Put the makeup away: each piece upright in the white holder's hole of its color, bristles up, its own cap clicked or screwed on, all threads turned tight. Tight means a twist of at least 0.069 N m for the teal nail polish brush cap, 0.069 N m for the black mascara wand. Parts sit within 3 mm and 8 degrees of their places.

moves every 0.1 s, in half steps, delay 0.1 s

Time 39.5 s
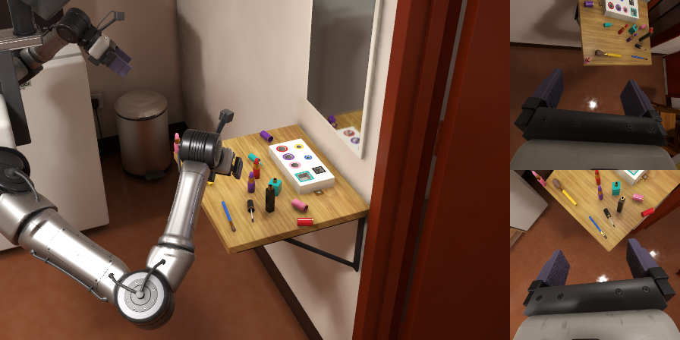C536 R479730575513573567597504476094e449739479 L411724687574567497517477404094e322742724

hold
R500498500 L500498500
R500490500e500490500 L500490500e500490500
R500478500e500478500 L500478500e500478500
R500466500e500466500 L500468500e498466499
R500460500e500460500 L500460500e500460500
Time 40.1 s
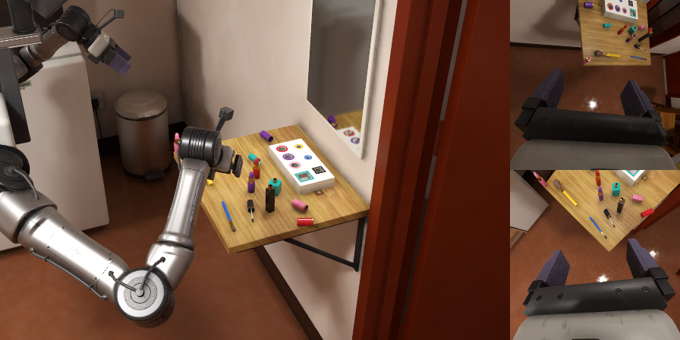C536 R479729575513573567597504476094e449737479 L411723687574567497517477404094e322740724

R500452500e502454501 L500450500e504454502
R500448500e503454504 L500448500e506452501
R502450501e503454504 L502450501e504454500
R500452500e502454501 L500452500e502454501
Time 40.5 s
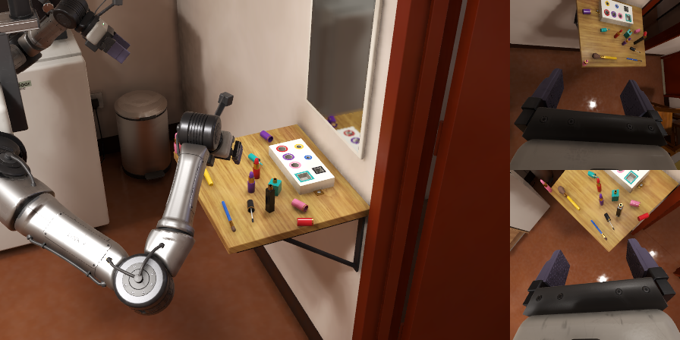C536 R479718575513573567597504476094e450728479 L410712687574567497517477404094e322731724

R500458500e500456500 L500458500e500458500
R500458500e500458500 L500458500e500458500
R500460500e498458499 L500460500e498458499
R500458500e498456499 L500458500e498456499
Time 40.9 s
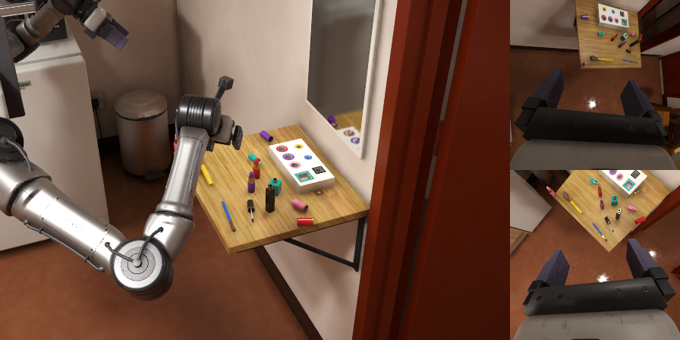C536 R479709575513573567597504476094e450719480 L411703687574567497517477404094e323721724

R500456500e498456499 L500456500e498454499
R500452500e500452500 L500450500e502452501
R500454500e500454500 L500454500e500454500
R500456500e500456500 L500458500e500456500
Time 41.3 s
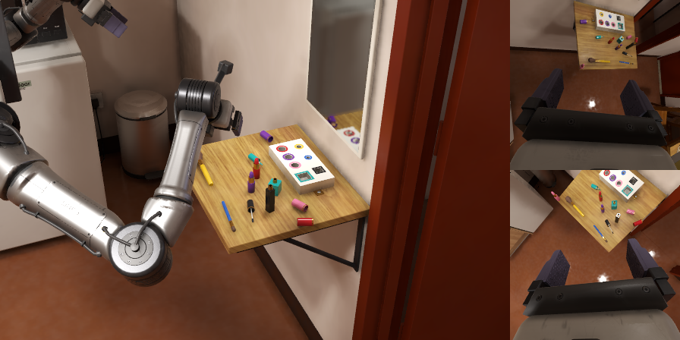C536 R479701575513573567597504476094e450709479 L411695687574567497517477404094e323712724

R500458500e500458500 L500458500e500458500
R500458500e500458500 L500458500e500458500
R500458500e500458500 L500458500e500458500
R500458500e500460500 L500460500e500458500
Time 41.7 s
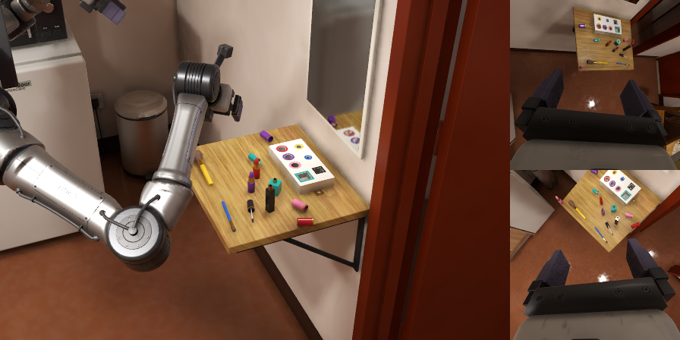C536 R479690575513573567597504476094e450700479 L411684687574567497517477404094e323703724

R500460500e500460500 L500460500e500460500
R500460500e500460500 L500460500e500460500
R500462500e498460499 L500462500e500460500
R500464500e498462499 L500464500e498462499
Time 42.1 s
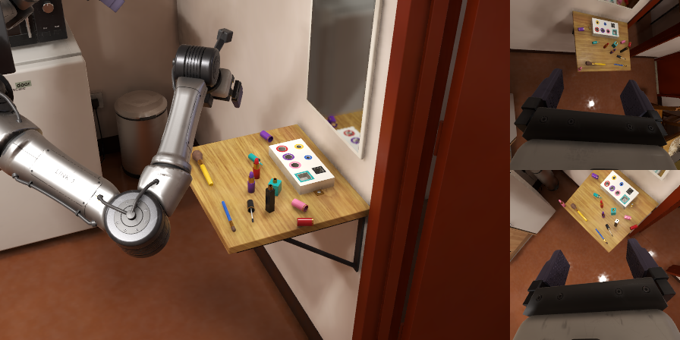C536 R479682576513573567597504476094e450692479 L411676687574567497517477404094e323694724

R500470500e496464498 L500470500e495464497
R500478500e497472496 L500478500e495472497
L500490500
hold
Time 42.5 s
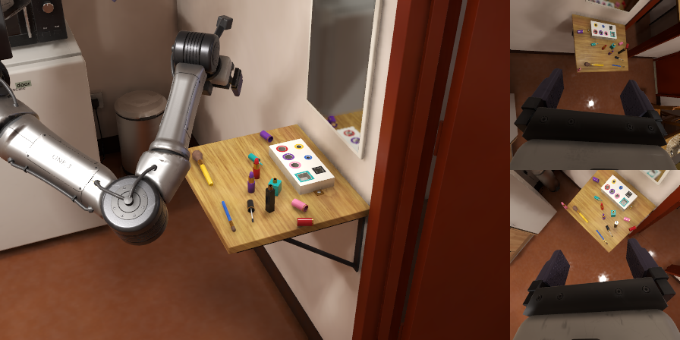C536 R479676576513573567597504476094e449684479 L411670687574567497517477404094e322687724

hold
hold
L500498500
hold
B500500496
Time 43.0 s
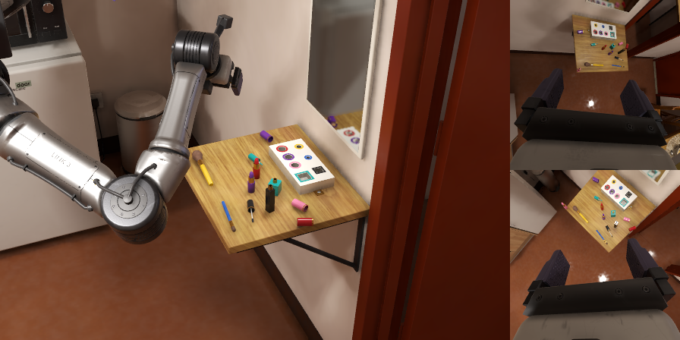C536 R479675575513573567597504476094e449684479 L411669687574567497517477404094e322687724

B501500488
B502500477
B504500467
B504500457
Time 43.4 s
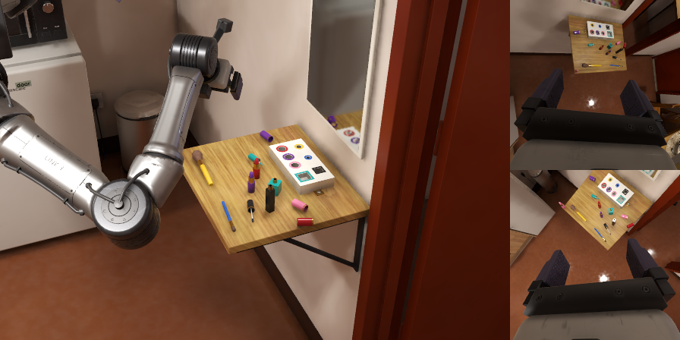C536 R479675570516573566596504472094e447684476 L416669684574567494513477403094e327687725

B505500448
B506501440
B507501433
B508501427
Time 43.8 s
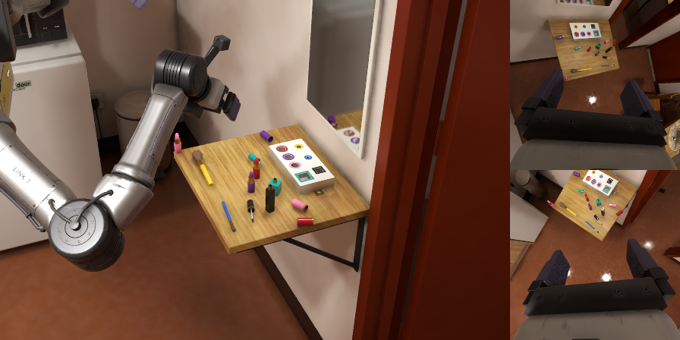C536 R479675552525573563591504460094e433684462 L431669673572568484500477403094e350687726

B508502423
B508503419
B508503417
B508503416
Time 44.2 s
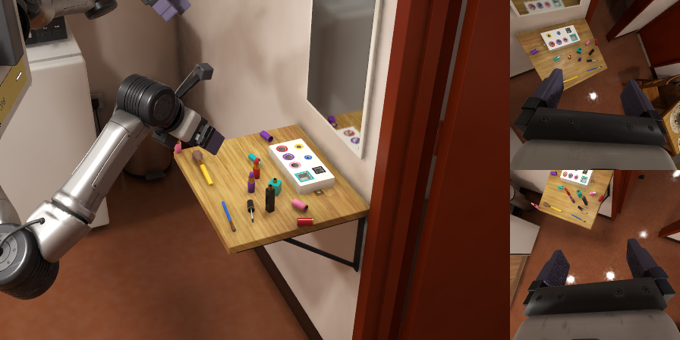C536 R472675520540573555578504438094e408684447 L456669650566568467475477406094e386687722

B508504417
B507504420
B507504423
B506505428
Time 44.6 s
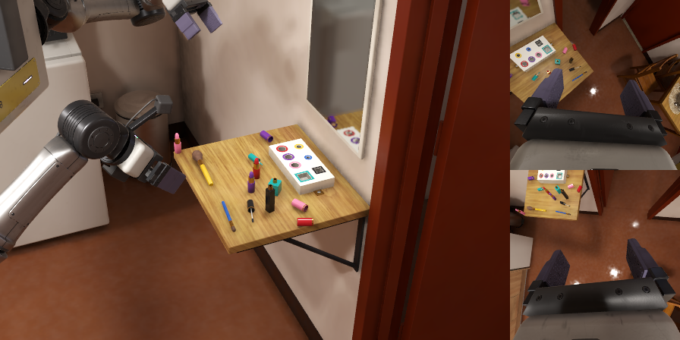C536 R458675494552573544562504421094e378684437 L473669623556568452454477414094e422687709

B505505434
B504504441
B504503449
B503503458
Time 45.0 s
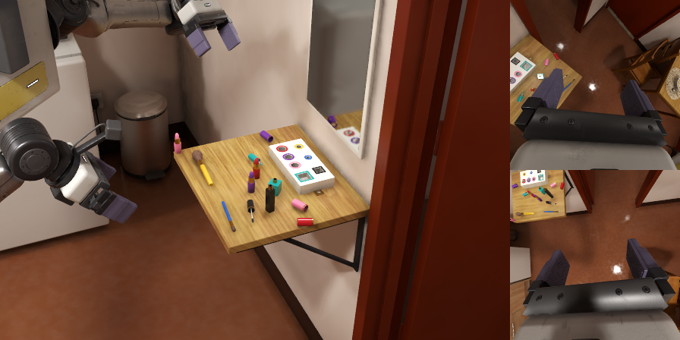C536 R442675476559573534546504411094e352684435 L481669601546568442439477424094e449687694

B502503468
B501502478
B501501488
hold
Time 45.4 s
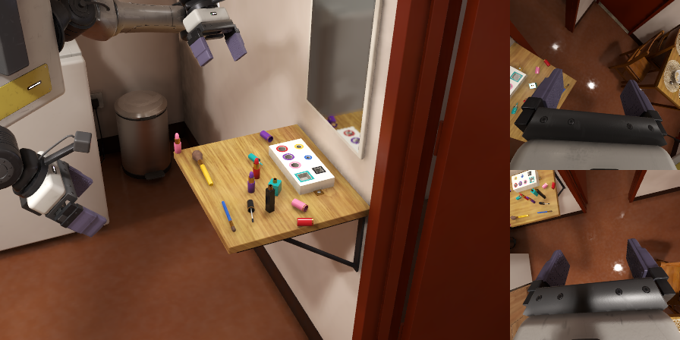C536 R434675469562573528538504408094e339684436 L484669590541567439432477430094e461687684

hold
hold
hold
L500498500500500500460
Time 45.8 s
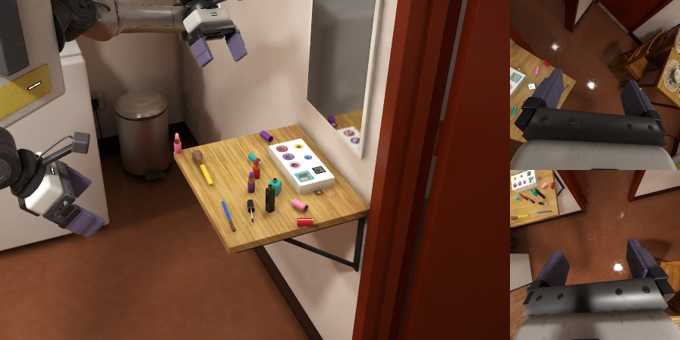C536 R434675469562573528538504407094e338684436 L484669590541567439432477430094e462687684

L501486503504500500460
L502478508511498501460
L510492528527494505500
L516520551543490509460
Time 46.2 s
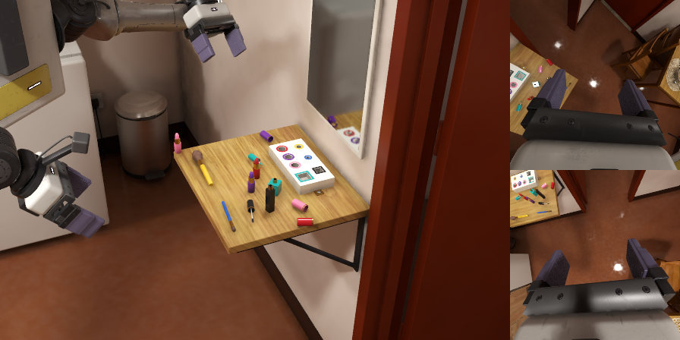C536 R434675469562573528538504407094e338684436 L484666591541571443433481428082e464685682

L520552565544484515460
L520576568537476515465
L520592565530470516500
L519598562525468513500
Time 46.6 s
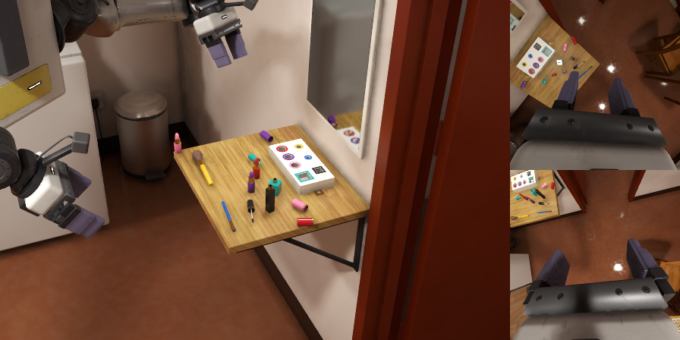C536 R434675469562573528538504407094e338684436 L488678604539588471445497417046e462678687

L517602557519470510500
L517604552517470507500
L515606549513470505500
L515606544511472506500
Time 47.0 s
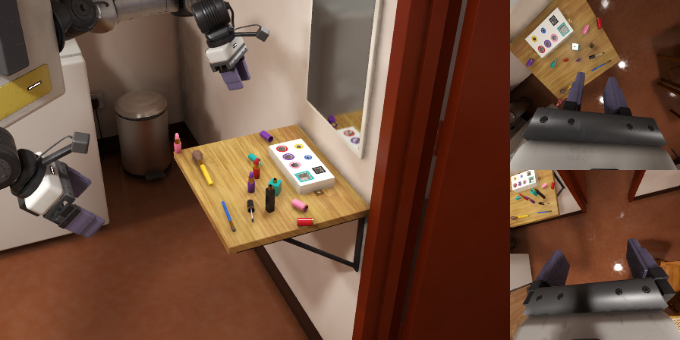C536 R434675469562573528538504407094e338684436 L492700616536593492465506407033e454675695

L514606542507474504500
L515608540505474503500
L514608537502474501500e485522508
L512610533496476498500
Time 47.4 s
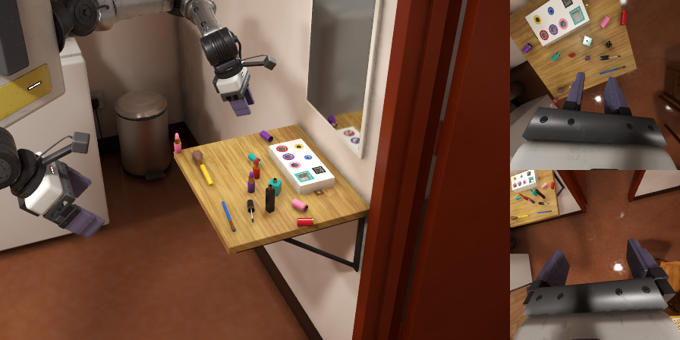C536 R434675469562573528538504407094e338684436 L495720623534594503481510402033e451675699

L511610531494478499500
L512610529492478498500
L512610524492478498500
L511608522492478498500
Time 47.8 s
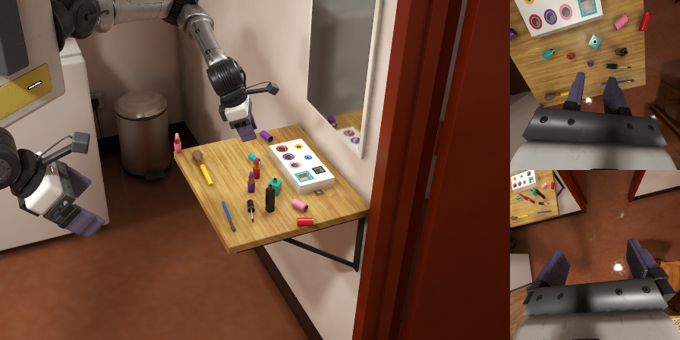C536 R434675469562573528538504407094e338684436 L497743630534594505498506400033e447681700

L509594516494482499500
L507578513494484499500
L503554506496490500500
L502536501498494499500
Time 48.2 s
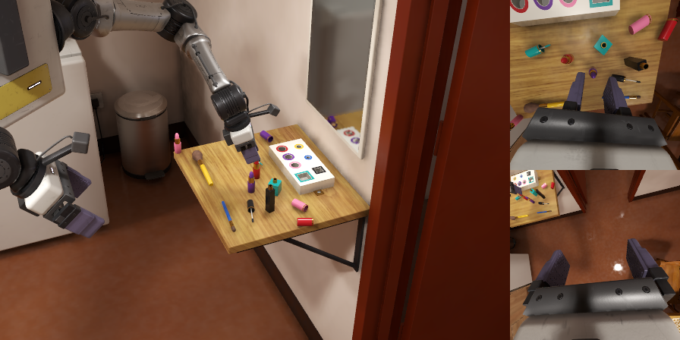C536 R434675469562573528538504407094e338684436 L499765634534594505513500401033e444692698

L503518499
L503508499
hold
hold
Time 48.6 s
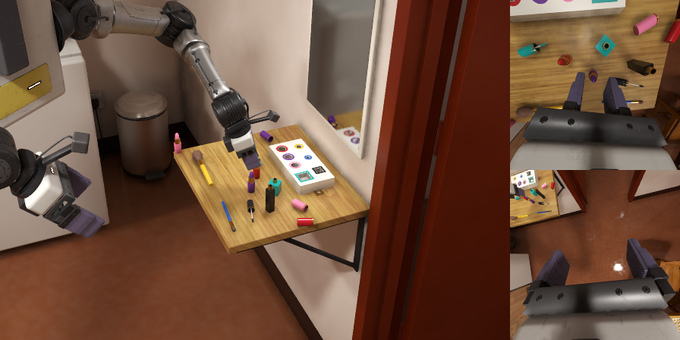C536 R434675469562573528538504407094e338684436 L500768634534594505514500401033e444695696

L500500500
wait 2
L500508500
L500520500
L500542500
L503556499
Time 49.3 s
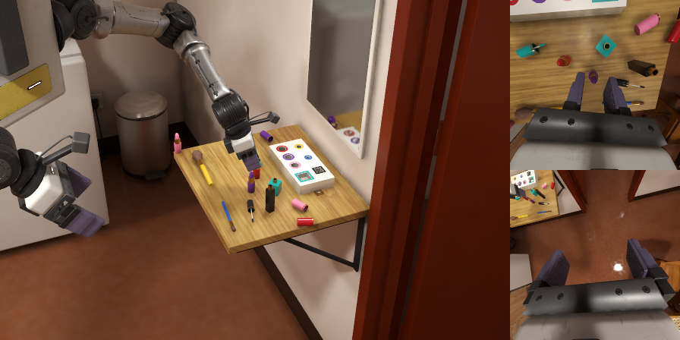C536 R434675469562573528538504407094e338684436 L500770634534594505514500401033e443697696

L503560499
L504554500
L504540500
L502524501
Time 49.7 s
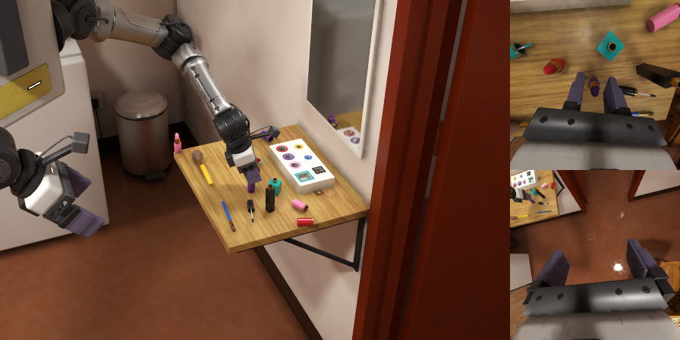C536 R434675469562573528538504407094e338684436 L501782634534594505514500401033e442704692

L500510500
hold
hold
L500500500
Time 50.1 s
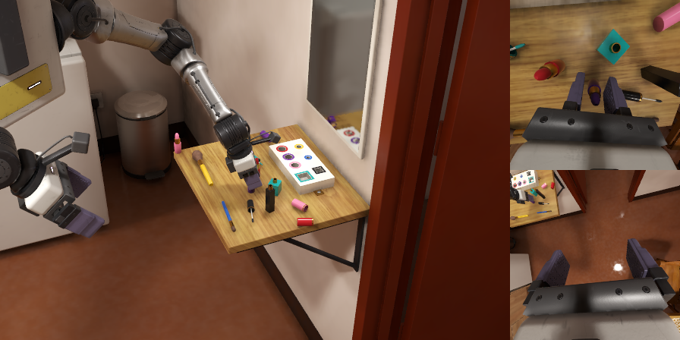C536 R434675469562573528538504407094e338684436 L501785634534594505514500401033e441706691

L500500500500500500484
hold
hold
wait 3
L500498500
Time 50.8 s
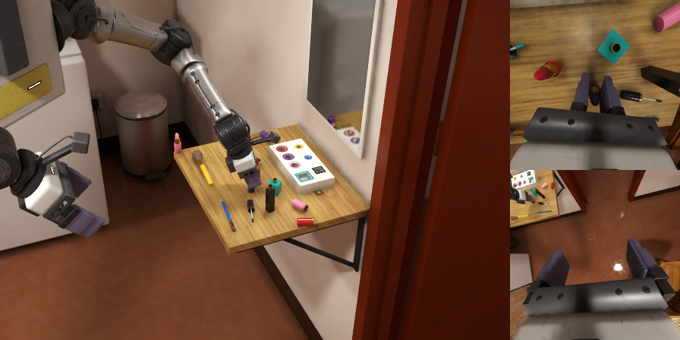C536 R434675469562573528538504407094e338684436 L501785634534594505514500401020e441706691

L500482500e499494506
L504462505500500500497e502480513
L521440525500498500500
L541428547500496500500
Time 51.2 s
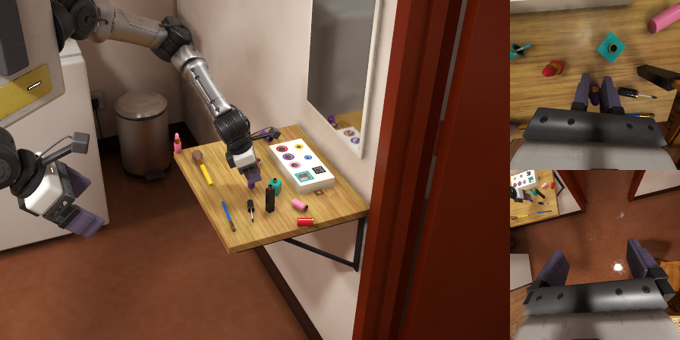C536 R434675469562573528538504407094e338684436 L501780635534594505514500401020e441705693

L560436571500490500500
L573456584499484502500
L578476592499480502500
L578488592500476500500
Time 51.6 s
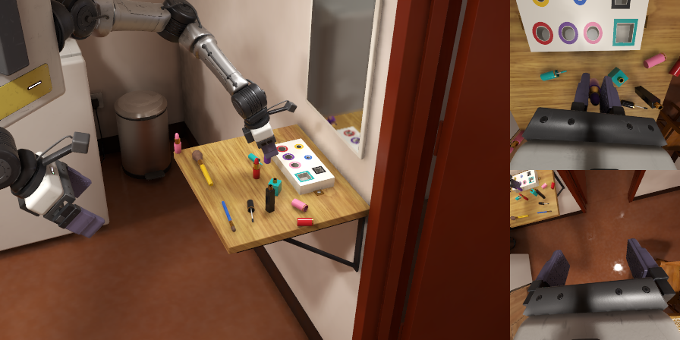C536 R434675469562573528538504407094e338684436 L512769648533594507521500402020e445692697

L566508581501476498500
L552526564501480498500
L529536536500488500500
L510534515500494500500
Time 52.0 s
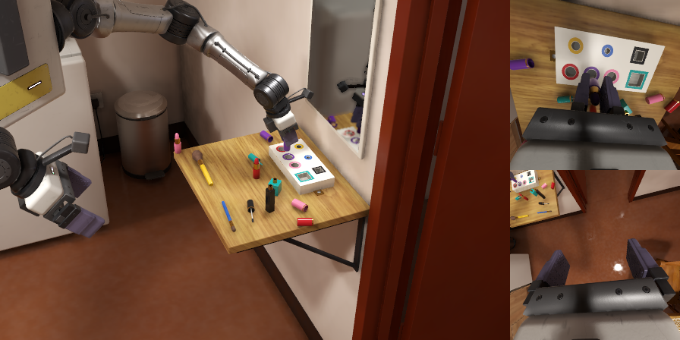C536 R434675469562573528538504407094e338684436 L526770665532594512536500407020e447693696

L501524503
L498514499
hold
hold
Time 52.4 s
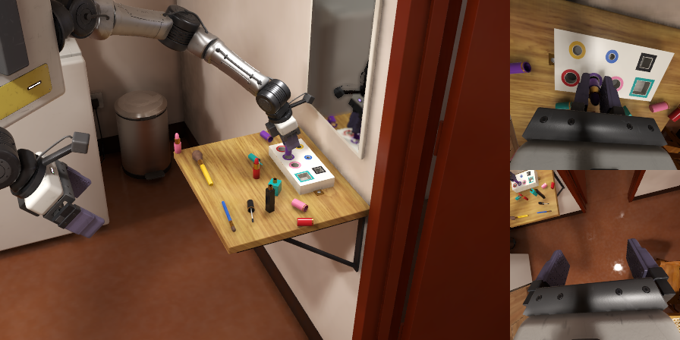C536 R434675469562573528538504407094e338684436 L527775666531594513539500408020e447697693

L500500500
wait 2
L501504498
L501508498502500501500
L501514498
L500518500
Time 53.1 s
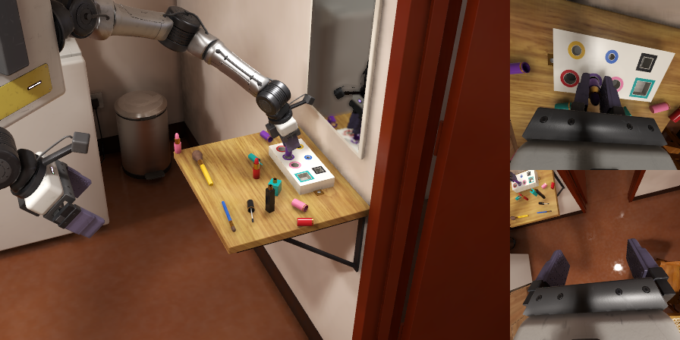C536 R434675469562573528538504407094e338684436 L528776666531594513539500408020e447698693

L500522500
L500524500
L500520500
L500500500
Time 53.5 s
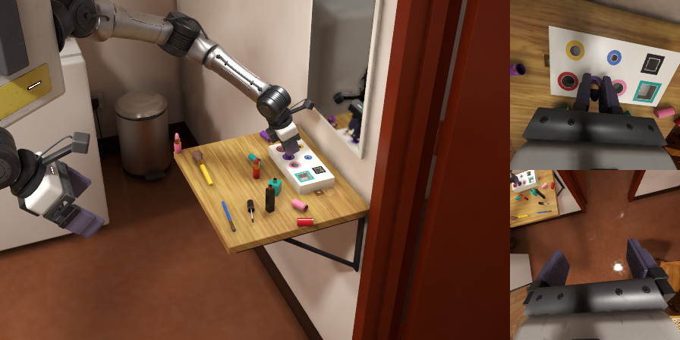C536 R434675469562573528538504407094e338684436 L528780666531594514539500408017e447700691

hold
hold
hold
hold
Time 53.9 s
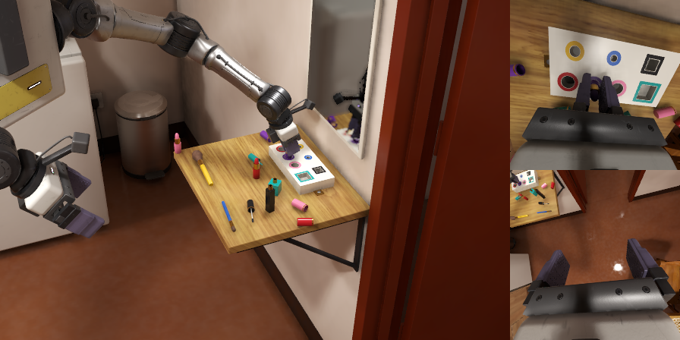C536 R434675469562573528538504407094e338684436 L528780666531594514539501408017e447700691

L500500500500500500516
hold
hold
hold
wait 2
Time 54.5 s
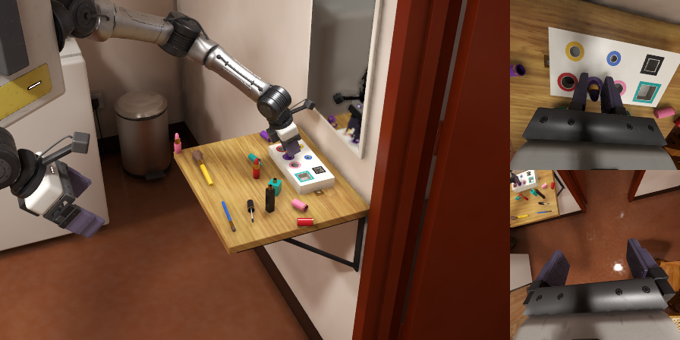C536 R434675469562573528538504407094e338684436 L528780666531594514539501408028e447700691

hold
L496492498
L493480496
L483458493
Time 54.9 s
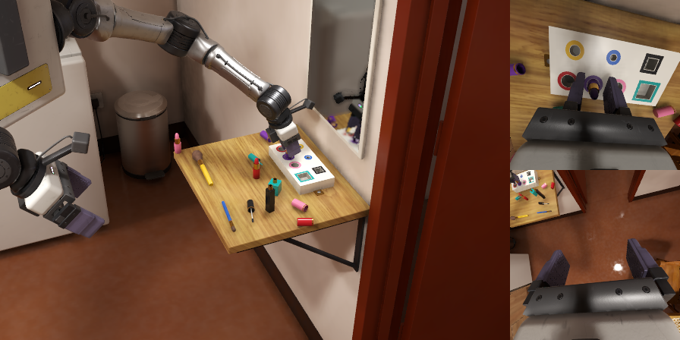C536 R434675469562573528538504407094e338684436 L528779666531594514539501408033e447700691

L471436487
L452430475500506500500
L435438461500514500500
L420458450499520502500
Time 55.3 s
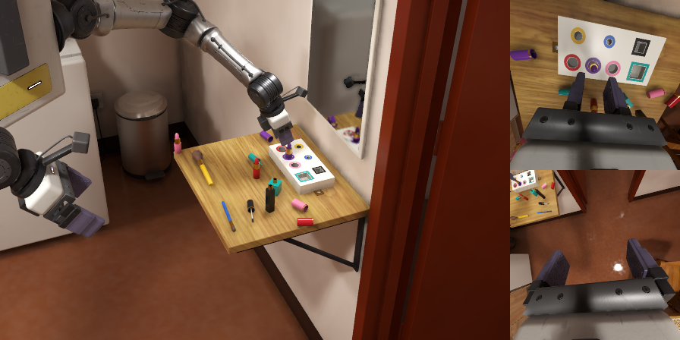C536 R434675469562573528538504407094e338684436 L520766662532594513536501407033e446689698

L416478446499526502500
L428502452498528499500
L450524466498524499500
L472534480500516500500
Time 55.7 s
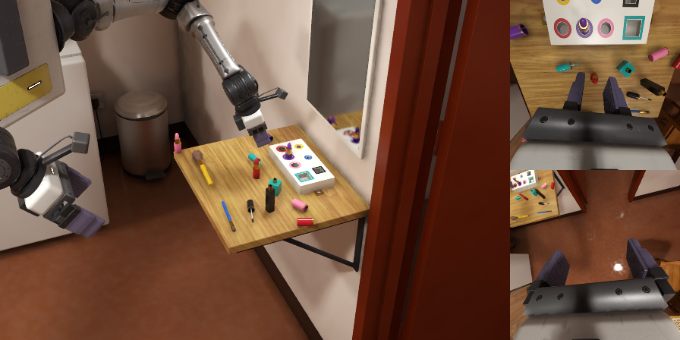C536 R434675469562573528538504407094e338684436 L506762653534594508521500402033e445677703

L490530490
L499520497
L502510501
hold
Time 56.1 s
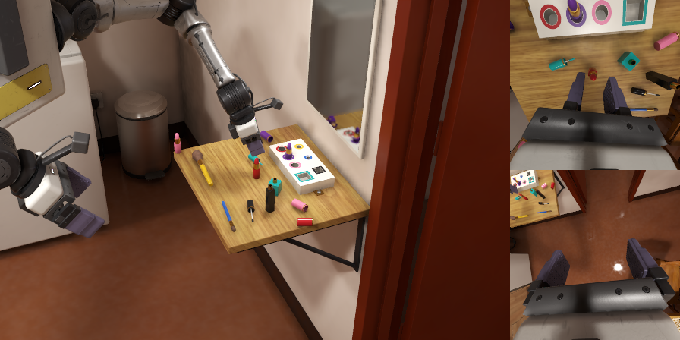C536 R434675469562573528538504407094e338684436 L502768650534594505514500401033e444682702

hold
L502510501
L504522502499500502500
L504542500
L506556501
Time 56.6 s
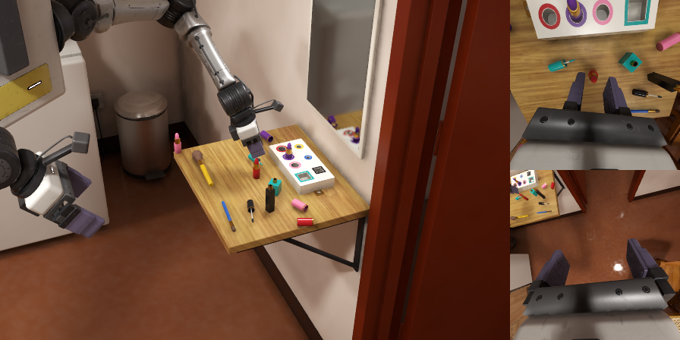C536 R434675469562573528538504407094e338684436 L503770650534594505514500401033e443684702

L506560501
L506554501
L504540500
L502524501
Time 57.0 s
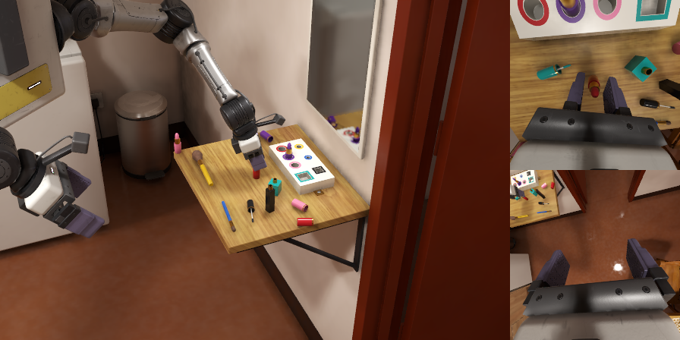C536 R434675469562573528538504407094e338684436 L504782651533594505514500401033e442694698

L502510501
hold
L500500500
hold
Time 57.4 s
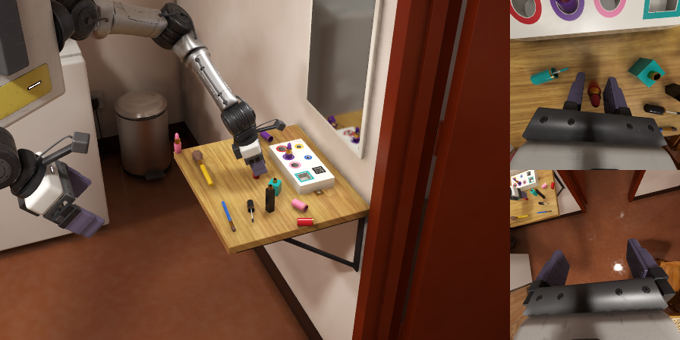C536 R434675469562573528538504407094e338684436 L505786651534594505514500401033e441697697

L500500500500502500484
L500500500
hold
hold
hold
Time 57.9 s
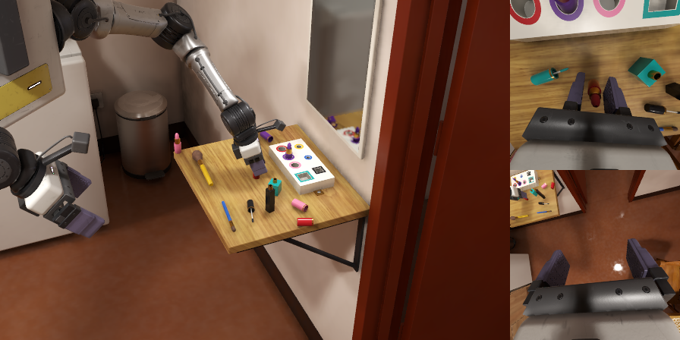C536 R434675469562573528538504407094e338684436 L505786651534594505513500401030e441697697

hold
L500496500
L500484500
L503468504
